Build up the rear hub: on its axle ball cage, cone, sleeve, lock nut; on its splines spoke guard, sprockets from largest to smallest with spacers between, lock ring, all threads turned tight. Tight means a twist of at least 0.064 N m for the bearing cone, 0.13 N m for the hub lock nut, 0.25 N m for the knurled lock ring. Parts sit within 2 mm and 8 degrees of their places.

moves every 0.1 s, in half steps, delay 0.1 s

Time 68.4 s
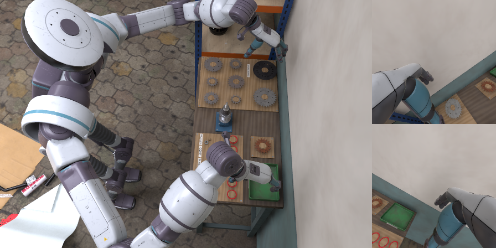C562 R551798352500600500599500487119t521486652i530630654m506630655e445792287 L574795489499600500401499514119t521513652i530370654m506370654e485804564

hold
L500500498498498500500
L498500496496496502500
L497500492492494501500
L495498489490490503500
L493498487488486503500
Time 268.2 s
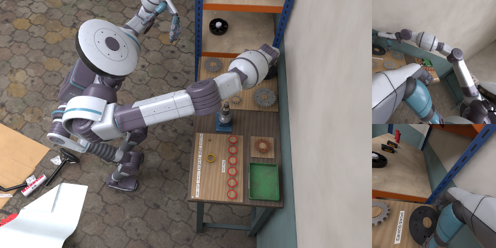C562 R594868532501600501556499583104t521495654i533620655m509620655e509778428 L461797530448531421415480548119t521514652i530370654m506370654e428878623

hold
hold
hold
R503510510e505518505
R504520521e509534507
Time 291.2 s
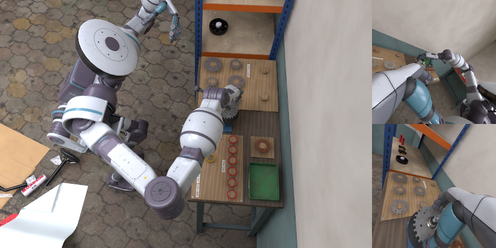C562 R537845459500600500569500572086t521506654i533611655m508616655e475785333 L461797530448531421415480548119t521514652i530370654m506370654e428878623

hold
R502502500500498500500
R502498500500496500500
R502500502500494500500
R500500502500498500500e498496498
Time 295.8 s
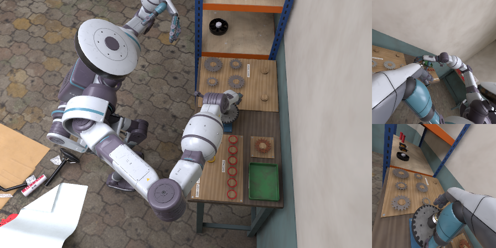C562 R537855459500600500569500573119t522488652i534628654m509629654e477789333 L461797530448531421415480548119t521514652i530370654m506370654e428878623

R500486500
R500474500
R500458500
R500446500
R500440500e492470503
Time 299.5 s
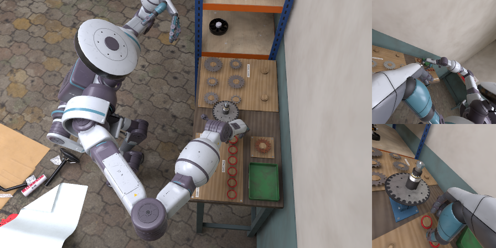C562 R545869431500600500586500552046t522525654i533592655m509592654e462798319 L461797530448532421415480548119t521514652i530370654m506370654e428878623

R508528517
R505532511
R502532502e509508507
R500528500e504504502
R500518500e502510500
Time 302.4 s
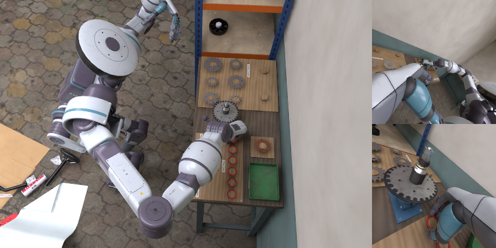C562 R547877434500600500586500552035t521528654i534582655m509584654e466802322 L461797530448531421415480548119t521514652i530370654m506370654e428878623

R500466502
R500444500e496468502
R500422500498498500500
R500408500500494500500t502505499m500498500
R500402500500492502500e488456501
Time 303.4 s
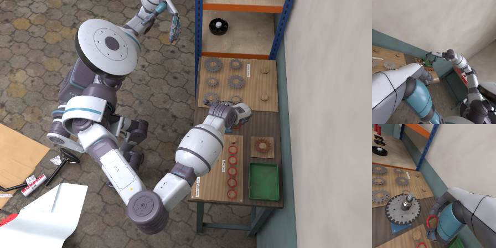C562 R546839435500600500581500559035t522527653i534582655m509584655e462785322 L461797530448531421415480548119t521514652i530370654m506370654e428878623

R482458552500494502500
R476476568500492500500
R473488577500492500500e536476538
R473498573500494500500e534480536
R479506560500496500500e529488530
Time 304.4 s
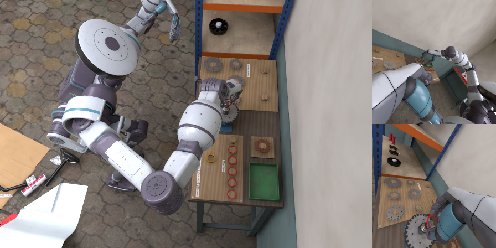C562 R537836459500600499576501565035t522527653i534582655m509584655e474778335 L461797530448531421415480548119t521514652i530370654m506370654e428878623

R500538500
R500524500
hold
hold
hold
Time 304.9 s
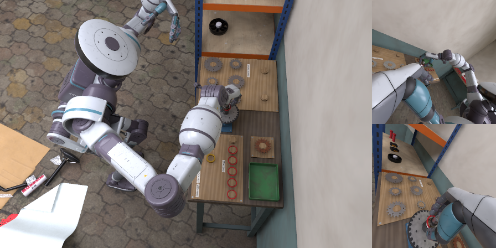C562 R537845459500600500576500566035t522527653i534582655m509584655e476783334 L461797530448531421415480548119t521514652i530370654m506370654e428878623

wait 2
R500510500e500500500
R502520502e502504498
R502522502e504506500
R502516500
R498510500
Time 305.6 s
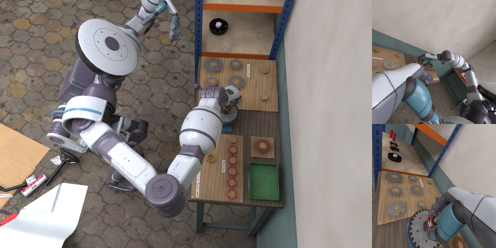C562 R538848460500600500576500565035t522527653i534582655m509584655e476783335 L461797530448531421415480548119t521514652i530370654m506370654e428878623

hold
R498502498
R500502496
hold
R498502500
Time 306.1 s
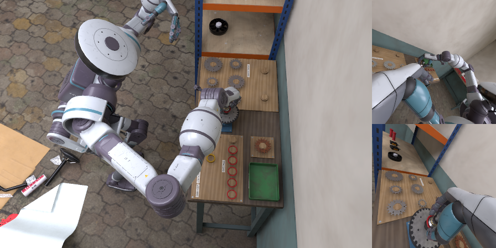C562 R537849459500600500576500565035t522528653i534583655m509584655e476784334 L461797530448531421415480548119t521514652i530370654m506370654e428878623

hold
R500504500
R502506500
R502506500
hold
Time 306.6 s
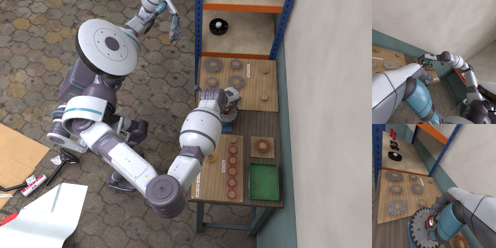C562 R537850459500600500576500565035t522528653i534583655m509584655e476784334 L461797530448531421415480548119t521514652i530370654m506370654e428878623

R500500500
hold
hold
R500510500
R500518500
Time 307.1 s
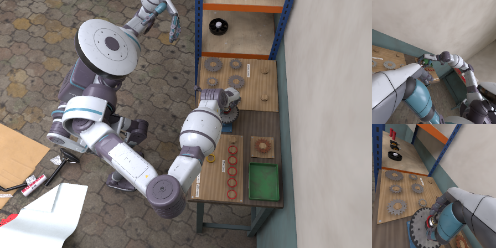C562 R537850459500600500576500565035t522528653i534583655m509583655e476785334 L461797530448531421415480548119t521514652i530370654m506370654e428878623

R500520500
R500516500
R500510500
hold
hold
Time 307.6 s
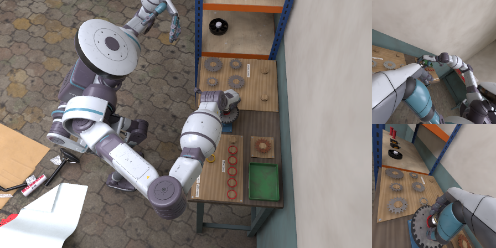C562 R537854459500600500576500565035t522527653i534582655m509583655e477787334 L461797530448531421415480548119t521514652i530370654m506370654e428878623

Rt500502500i499498500m500499500
Rt501500500i500500501m500499500
Rt500499500i500501500m500501500
hold
Rt500499500i500502500m500502500
Rt500499500i500502500m500502500
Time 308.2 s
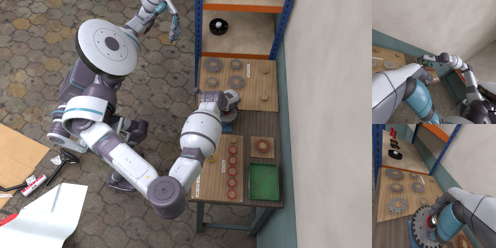C562 R537854459500600500576500565037t522526653i534583655m509584655e477787334 L461797530448531421415480548119t521514652i530370654m506370654e428878623

Rt500495500i500507500m500506500
Rt500491500i500514499m500509500
Rt499487500i499518499m500511500
Rt499485499i499520498m500511500
Rt499483499i499511500m500514500
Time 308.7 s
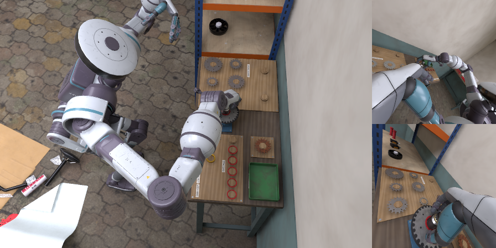C562 R537854459500600500576500565056t522518653i534596655m509593655e477787334 L461797530448531421415480548119t521514652i530370654m506370654e428878623

Ri500507500m500517499
Rt500492500i500505501m500519499
Ri500505500m500516498
Rt500500501m500504500
Rt500502501m500497501
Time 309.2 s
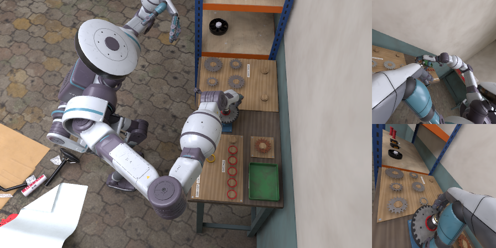C562 R537854459500600500576500565093t521501653i533611655m509617654e477787334 L461797530448531421415480548119t521514652i530370654m506370654e428878623

Rm500494501
hold
R500498500
R500496500m500498500
R500488500
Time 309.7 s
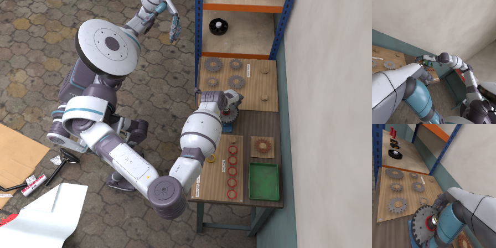C562 R537854459500600500576500565090t521503654i533613654m509614654e477787334 L461797530448531421415480548119t521514652i530370654m506370654e428878623

R500474500e494482499
R500460500e492478499
R500448500e492476501
R500444500e490474499
R500440500e490468503
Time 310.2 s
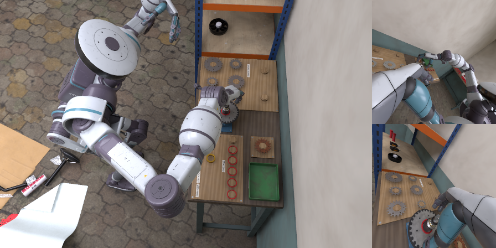C562 R537845459500600500576500566089t521503654i533613654m509613654e476783334 L461797530448531421415480548119t521514652i530370654m506370654e428878623

R500442502e492472503
R500442504e493472505
R499452512500498500500
R497468522
R498488538500496500500
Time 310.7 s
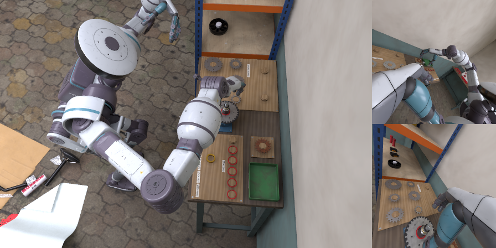C562 R537830461500600500575500566089t521503654i533613654m509613654e474775336 L461797530448531421415480548119t521514652i530370654m506370654e428878623

R495500556500494500500
R491516573500490500500e542492551
R488530589500486500500e551496562
R487540597500482500500e556504569
R489546597500482500500e558516571
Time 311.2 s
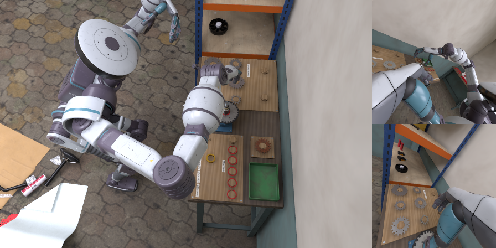C562 R535834479500600499569500572089t521503654i533613654m509613654e483773347 L461797530448532421415480548119t521514652i530370654m506370654e428878623

R489552593502482500500e554520571
R489552593502482500500e552522573
R489552593502482498500e550524574
R489552595502482498500e547530576
R489552593500482500500e545532580
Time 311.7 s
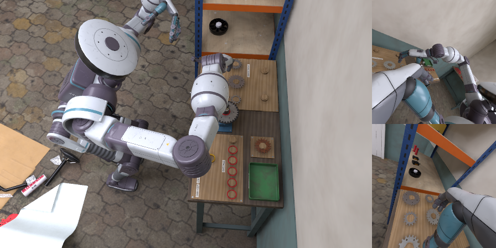C562 R532847504500600499556501583089t521503654i533613654m509613654e498778367 L461797530448532421415480548119t521514652i530370654m506370654e428878623

R489554593500482500500e543536584
R489552593502482498500e537532583
R489552593502482498500e533536580
R490548587502484498500e527534578
R489544577502486500500
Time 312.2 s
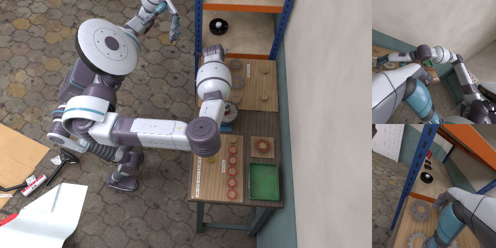C562 R529861529500600499541501591089t521503654i533613654m509613654e509786390 L461797530448532421415480548119t521514652i530370654m506370654e428878623

R493534560502490500500
R495522540
R497512522500498498500
hold
hold
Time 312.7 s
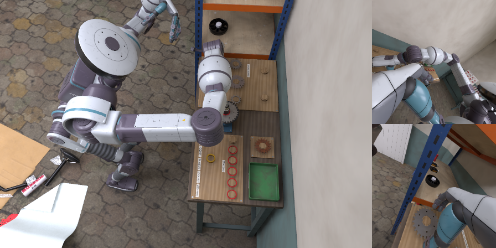C562 R527868542500600499535501594089t521503654i533613654m509613654e513793404 L461797530448532421415480548119t521514652i530370654m506370654e428878623

hold
hold
hold
hold
R499508510
R498518518
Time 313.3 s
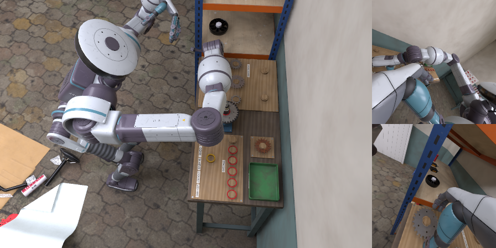C562 R527868542500600499535500594089t521503654i533613654m509613654e513793404 L461797530448531421415480548119t521514652i530370654m506370654e428878623

R497528522e504510521
R500532518e504512519
R499530512e504518515
R500526502e503518506
R500512500e500504498
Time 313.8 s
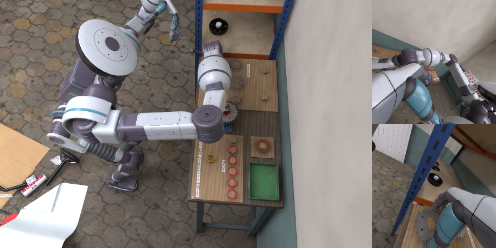C562 R527875546500600499535501594089t521503654i533613654m509613654e514797409 L461797530448531421415480548119t521514652i530370654m506370654e428878623

hold
Rt501501499
Rt501500500i500497501m500498501
Rt501505500m500497500
Ri500494501m500496500
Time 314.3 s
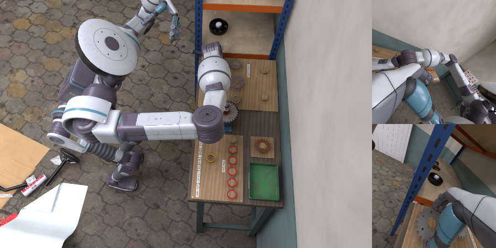C562 R527876546500600499535500594089t521503653i533612655m509612655e514797409 L461797530448531421415480548119t521514652i530370654m506370654e428878623

Rt500504501i500496500
Rt500501500m500498500
Rt500502500i500497500m500498500
Rt500503500i500496500
Rt500504500m500497500
Rt500504500i500495500
Rm500497500
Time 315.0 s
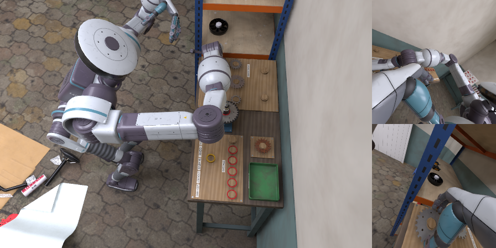C562 R527876546500600499535500594082t521507654i534609655m509609654e514797409 L461797530448531421415480548119t521514652i530370654m506370654e428878623

R500502498t500504500i500495500m500496500
Ri500495500
Rt500505500m500496500
Rt500506500i500495500m500495500
Rt501507500i500495500
Rt501508500i500495500m500495499
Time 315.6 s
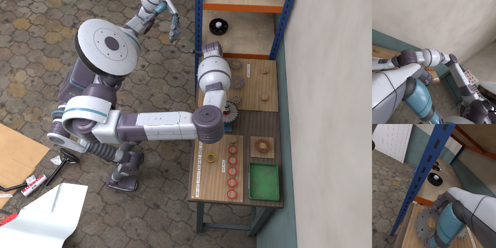C562 R527875546500600500535500594074t521510653i534603655m509605655e514797409 L461797530448531421415480548119t521514652i530370654m506370654e428878623

Rt501509500m500494499
Rt501510500i500496500
Rt501511500m500493499
R500504500
R500502500t501513500i499495500
Rt501514500m500492499
R500500500t501515499
R500498500
R500496500t501517498i499493499m500490498
R500492500
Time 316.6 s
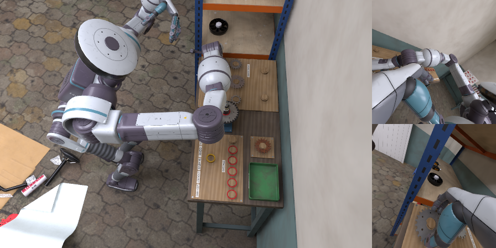C562 R527875546500600500535500594073t521510654i534601655m509606655e514797408 L461797530448531421415480548119t521514652i530370654m506370654e428878623

R500486500t501519499i499492499m500489498
R500472500
R500460496t501521498i499491499m500489498
R502454486500502500500t502522498m500488498e494472483
R503456470500504500500t502523498i499490499e491468471
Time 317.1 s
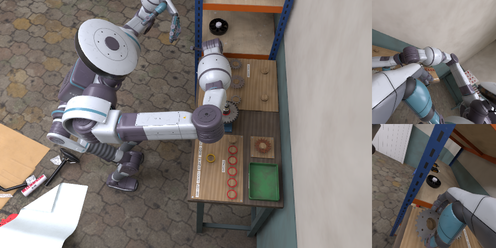C562 R527869545500600500535500594073t521510653i534601655m509605655e513794408 L461797530448531421415480548119t521514652i530370654m506370654e428878623

R506458450500508500500e488470448
R510456433502514500500e483468436
R510454417500520502500e477460425
R510452411500522502500e472460416
R511450409500522500500e467462418
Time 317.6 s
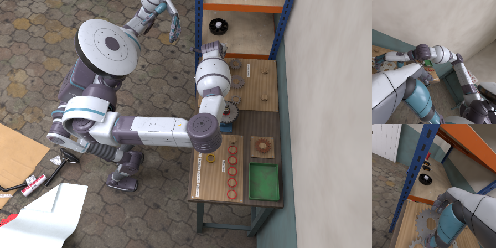C562 R529857528500600500547500588072t521510653i534601655m509605655e509785393 L461797530448531421415480548119t521514652i530370654m506370654e428878623

R513448409498522500500e465462421
R511450407498524502500e461464421
R511450409498524502500e459468423
R513452409498522502500e456470426
R513450409498522502500e452470426
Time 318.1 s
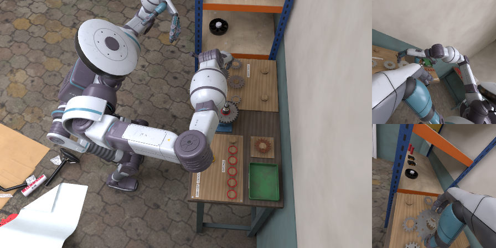C562 R532844504500600500564500577072t521510653i534601655m509605655e499776372 L461797530448531421415480548119t521514652i530370654m506370654e428878623

R513450407500524500500e448472427
R513452407500524500500e448478431
R511458405498522500500e447484433
R513466403498522502500e447486437
R513476407498522502500e453502438
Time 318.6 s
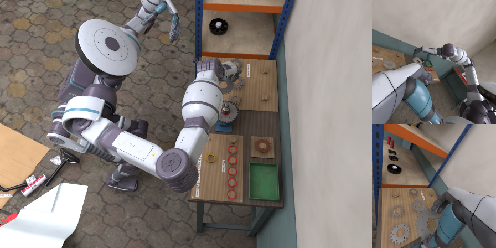C562 R535832479500600501579499562072t521510653i534601655m509605655e486771352 L461797530448531421415480548119t521514652i530370654m506370654e428878623

R512486415498518502500e467532442
R510500433498512500500e476542449
R508514451e482528468
R503528470498502500500e488520479
R502540484e497518490
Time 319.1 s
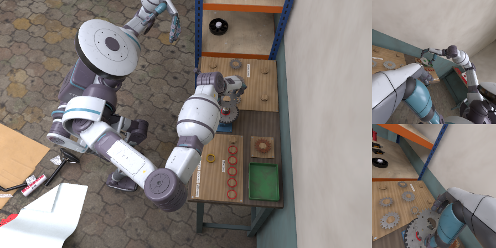C562 R538831461500600500585500552072t521510653i534601655m509605655e476776338 L461797530448531421415480548119t521514652i530370654m506370654e428878623

R501540494
R502530500
R500518502
hold
hold
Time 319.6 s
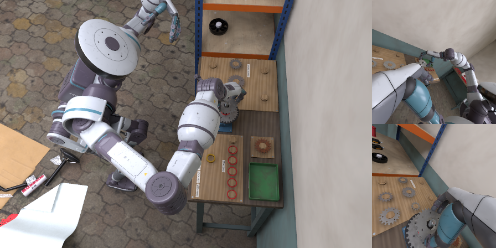C562 R538839459500600500586500552072t521510653i534601655m509605655e477781336 L461797530448531421415480548119t521514652i530370654m506370654e428878623

hold
hold
R500510498
R500522498
R500526498
R502522500500502500500
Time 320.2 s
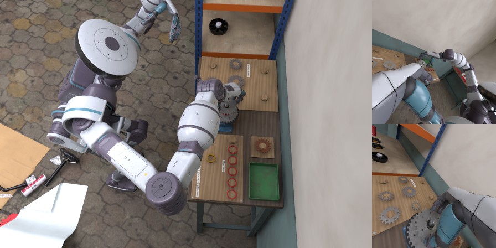C562 R538841459500600500586500552072t521510653i534601655m509605655e477782336 L461797530448531421415480548119t521514652i530370654m506370654e428878623

R500516500
R500512500
hold
hold
R500500500
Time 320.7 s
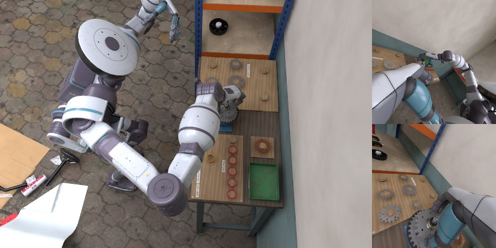C562 R538845459500600500586500551072t521510653i534601655m509605655e478784336 L461797530448531421415480548119t521514652i530370654m506370654e428878623

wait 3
R500506500e500496502
R500512500500498500500
R502508500
R502502500
R502500500500496500500
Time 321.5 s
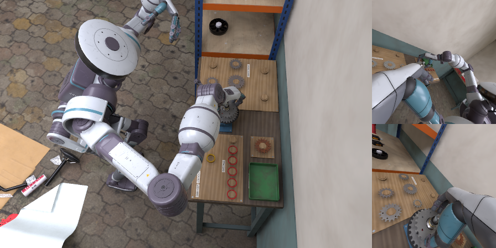C562 R538847459500600500586500552072t521510653i534601655m509605655e478785336 L461797530448531421415480548119t521514652i530370654m506370654e428878623

R502500502500494500500
R500500502500500500500
R498500502500506500500
R498500500500508500500
R498500500500508500500
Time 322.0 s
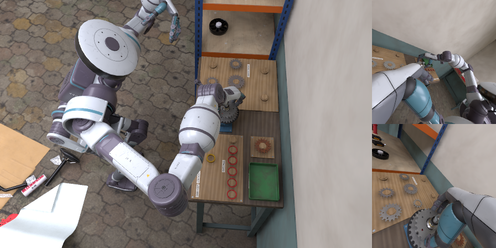C562 R538847459500600500585500552072t521510653i534601654m509605655e478785336 L461797530448531421415480548119t521514652i530370654m506370654e428878623

R498500498500502500500
R500500498500494500500
R500500498500490500500
R502500498500492500500
R502500500500500500500
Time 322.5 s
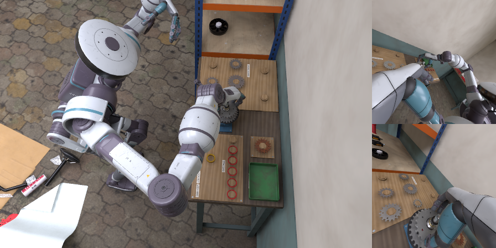C562 R538847459500600500585500553072t521510653i534601654m509605655e478785336 L461797530448531421415480548119t521514652i530370654m506370654e428878623

R502500500500506500500
hold
R500502500
hold
hold
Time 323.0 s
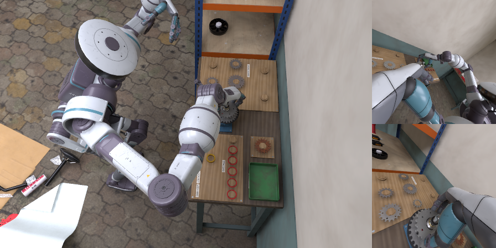C562 R538847459500600500586500552072t521510653i534601654m509605655e478785336 L461797530448531421415480548119t521514652i530370654m506370654e428878623

hold
R500510500e500498500
R500520500
R500524500
R500524500
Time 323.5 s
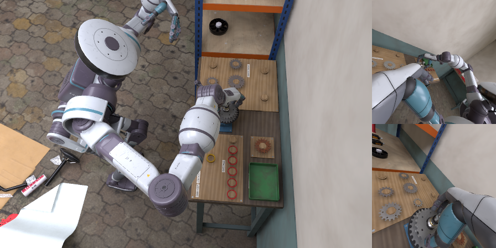C562 R538849459500600500586500552072t521510653i534601654m509605655e478786336 L461797530448531421415480548119t521514652i530370654m506370654e428878623

R500516500
R500510500
hold
hold
hold
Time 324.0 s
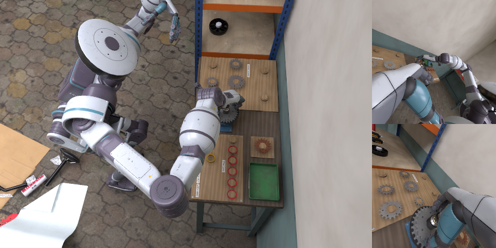C562 R538853459500600500586500552072t521510653i534601655m509605655e479788336 L461797530448531421415480548119t521514652i530370654m506370654e428878623

R500502500t502520499i499493500m500490498
Rt501506501i500504501m500501500
Rt501491501i500515501m500512500
Rt500485500i500515500m500516500
Rt500482499i500518499
Rt500486498i500509499
Rt500493499i500504500
Rt500500499
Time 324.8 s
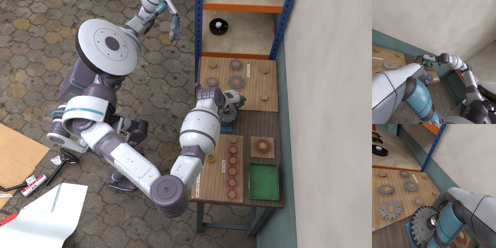C562 R538854459500600500586500552108t521493653i534621655m509621655e479788336 L461797530448531421415480548119t521514652i530370654m506370654e428878623

Rt500503500i500499500
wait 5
R500498500
hold
R500498500
R500496500
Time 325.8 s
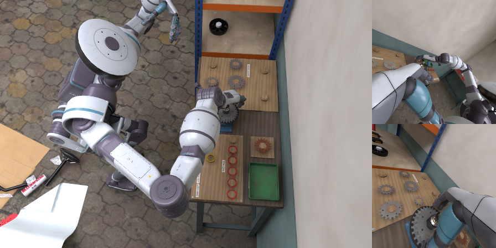C562 R538853459500600500586500552106t521494653i534620655m509621655e479788336 L461797530448531421415480548119t521514652i530370654m506370654e428878623

R500490500
R500482500
R500468500e494482499
R500454500e492474501
R500444502e492470503
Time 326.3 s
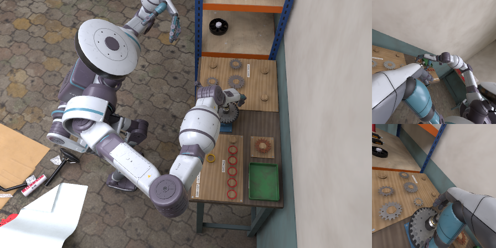C562 R538850459500600500586500552106t521494653i534620655m509621655e478786336 L461797530448531421415480548119t521514652i530370654m506370654e428878623

R500440500e490470501
R500446500e492472503
R500456500e494480501
R500472500e498488504
R500488500e498492502
